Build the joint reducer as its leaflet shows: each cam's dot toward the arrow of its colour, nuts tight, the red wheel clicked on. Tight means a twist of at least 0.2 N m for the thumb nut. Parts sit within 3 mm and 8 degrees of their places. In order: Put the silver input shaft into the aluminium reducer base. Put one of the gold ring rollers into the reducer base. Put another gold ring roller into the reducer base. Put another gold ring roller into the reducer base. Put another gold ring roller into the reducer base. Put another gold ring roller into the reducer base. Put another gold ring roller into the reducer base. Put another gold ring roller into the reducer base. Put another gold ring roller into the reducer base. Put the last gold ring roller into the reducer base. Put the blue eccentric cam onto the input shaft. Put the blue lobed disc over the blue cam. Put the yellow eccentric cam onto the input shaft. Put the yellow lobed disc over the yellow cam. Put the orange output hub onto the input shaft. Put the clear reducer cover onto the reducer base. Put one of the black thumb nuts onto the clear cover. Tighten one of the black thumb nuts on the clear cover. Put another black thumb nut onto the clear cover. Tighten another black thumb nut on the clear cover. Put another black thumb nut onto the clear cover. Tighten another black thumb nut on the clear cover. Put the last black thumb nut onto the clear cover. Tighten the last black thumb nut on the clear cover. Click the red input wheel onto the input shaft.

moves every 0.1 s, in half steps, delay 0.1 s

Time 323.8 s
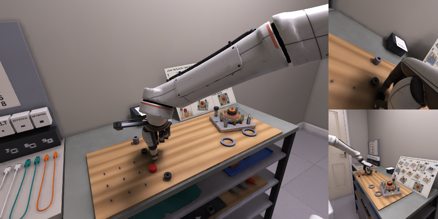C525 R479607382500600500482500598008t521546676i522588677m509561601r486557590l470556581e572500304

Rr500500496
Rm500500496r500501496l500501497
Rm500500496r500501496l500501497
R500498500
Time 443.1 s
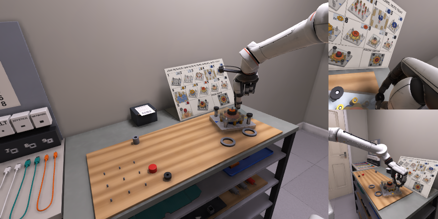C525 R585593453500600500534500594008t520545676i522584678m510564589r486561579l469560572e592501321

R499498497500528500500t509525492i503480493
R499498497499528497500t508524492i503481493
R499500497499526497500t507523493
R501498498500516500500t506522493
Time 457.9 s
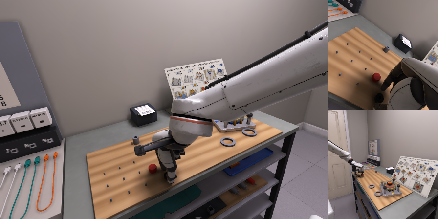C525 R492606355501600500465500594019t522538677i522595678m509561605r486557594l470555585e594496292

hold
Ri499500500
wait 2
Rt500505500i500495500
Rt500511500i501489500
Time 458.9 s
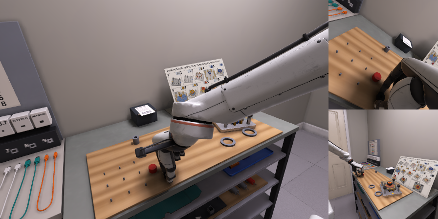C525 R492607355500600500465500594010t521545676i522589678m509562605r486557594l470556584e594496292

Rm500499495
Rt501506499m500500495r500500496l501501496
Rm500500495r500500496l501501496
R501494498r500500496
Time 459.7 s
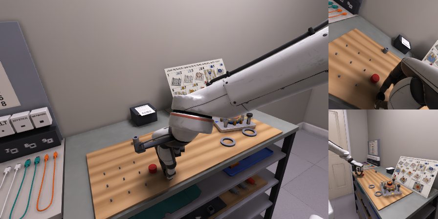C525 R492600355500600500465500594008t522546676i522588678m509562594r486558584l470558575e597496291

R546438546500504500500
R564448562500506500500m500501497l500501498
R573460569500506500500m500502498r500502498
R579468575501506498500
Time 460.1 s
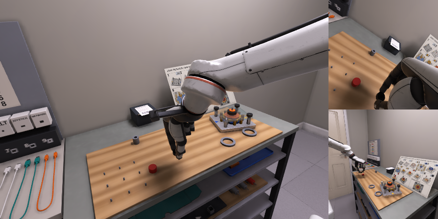C525 R505588368500600500468500595009t522546676i522588678m509563590r486559581l469559573e605496286

R579476575501506498500
R581480578503508499500
R581484578503508499500
R580486579503506499500
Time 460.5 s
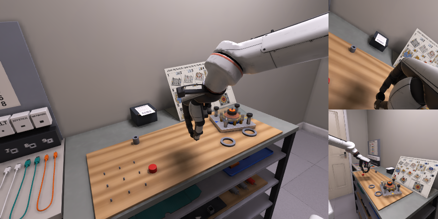C525 R522584384500600499473500596009t522546676i522588678m509564590r486560580l469559573e606497281

R579488577503506499500
R581490578503506499500
R579492577503506499500
R581496578503506499500
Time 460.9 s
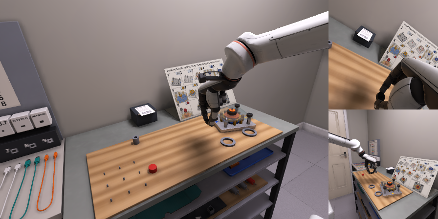C525 R539582401499600499476500597009t522546676i522588678m509564590r486560580l469559573e602496282

R582500578503506497500
R574504571503506497500
R566508565503506499500
R555516553503506499500
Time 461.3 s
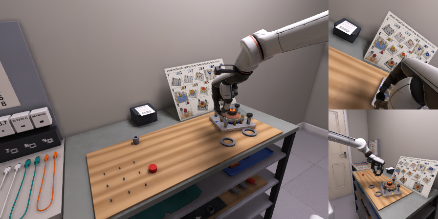C525 R555582417500600500480500598009t522546676i522588678m509564590r486560580l469559573e597496289

R535526534
R519528519
R508524507
R502514501
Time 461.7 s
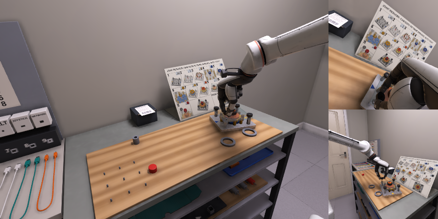C525 R560588422500600500481500598009t522546676i522588678m509564590r486560580l469559573e596496294

R501508498
hold
hold
hold
hold
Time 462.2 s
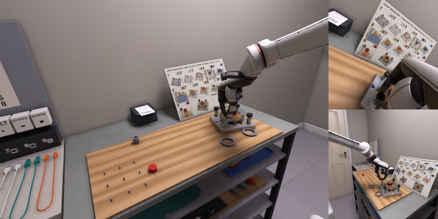C525 R561589422500600501482499598009t522546676i522588678m509564590r486560580l469559573e596496294

hold
R499498497
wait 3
R501500498
R501500496497500503500
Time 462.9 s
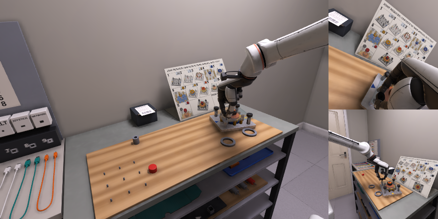C525 R560589422500600501481499598009t522546676i522588678m509564590r486560580l469559573e596496293

R504502495
R503504497
R501504498
R500504500
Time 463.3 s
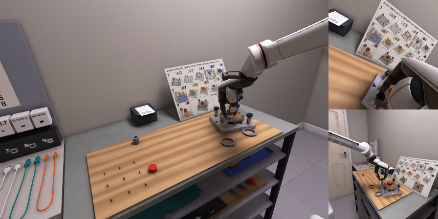C525 R561590421499600499482501598009t522546676i522588678m509564590r486560580l469559573e596496293

R500508500
R501510498
R501510498
R501506498
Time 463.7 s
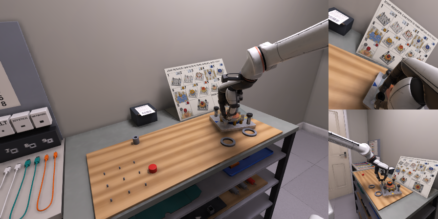C525 R561592421499600499481501598009t522546676i522588678m509564590r486560580l469559573e596496294

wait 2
Rt501505499i501495499m500500501r500500501l500500501
Rt500497500i500503500m500500503r500499503l500499502
R500500500t499495500i501505500m500499504r500499504l501499503
Rt493496500i506503500m500500504l501499503
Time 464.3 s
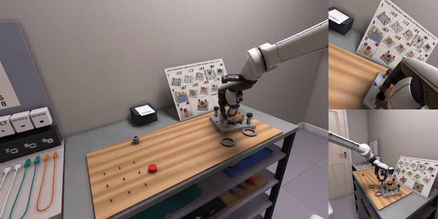C525 R561592421499600499482501598011t522545676i522590678m509563591r486559582l469558574e596496294

Rt487501500i513498500m500500504r500500503l501500503
Rt483507500i516493500
Rt487510500i512491500m500500502r500499502l500500502
Rt495509500i505492500m500500502r500499502
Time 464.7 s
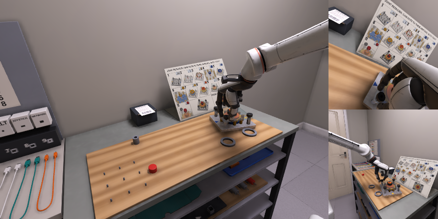C525 R560592421499600499481501598009t506546676i538587678m509563596r486559585l469558577e596496294

Rt503510499i498491498
Rt507509499i494491498l501500501
Rt508506499i495494498m500500501r500500501
Rt508505500i496496499
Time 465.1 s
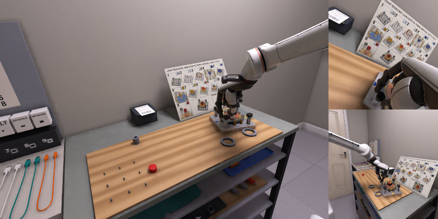C525 R561592421499600499482501598000t505553676i537580677m509563598r486558587l469558579e596496294

Rt509504499i496497498m500500501
Rt510504499i495497498
Rt511504498i493497498r500500501l500499501
Rt512505498i492497498m500500501
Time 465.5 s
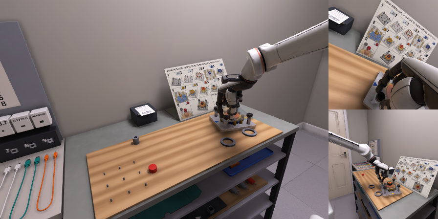C525 R561592421499600499481501598002t509550676i534583678m509563599r486558588l470558579e596496294

Rt513506498i492496498
Rt512507498i493494498
Rt510509498
Rt506500499i498501500
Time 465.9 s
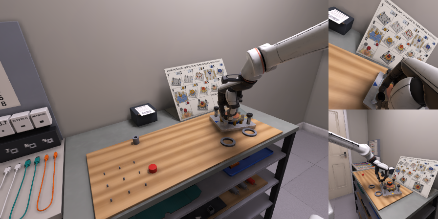C525 R561592421499600499481500598009t519545677i523587678m509563599r486558588l469557580e596496294

Rt504497499i499504500
Rt502496499i499505499
Rt497497500i503504500
Rt488500500i510500500
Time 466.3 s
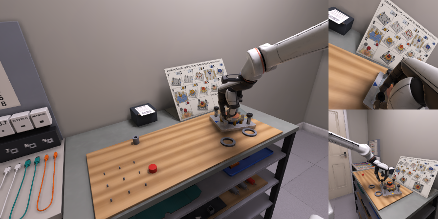C525 R560592421499600499481501598014t523542676i522591677m509563599r486558588l469557580e596496294

Rt482506500i516495500
Rt482509500i516491500
Rt491510500i509491500
Rt500509500i501491499
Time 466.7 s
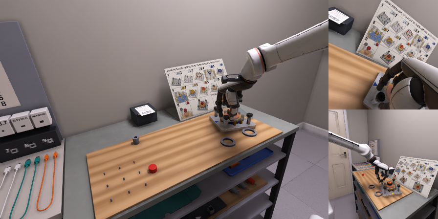C525 R560592421499600499481501598006t504548676i540586678m509563599r486558588l469557580e596496294

Rt506510499i495491498
Rt507509499i494491498
Rt508505500i496496499
Rt508504499i496497498
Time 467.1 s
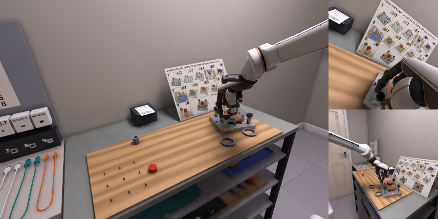C525 R561592421499600499482501598000t505553676i537580678m509563599r486558588l469557580e596496294

Rt510503499i495497498
Rt511503498i494497497
Rt513504498i493497498
Rt513505498i492496498
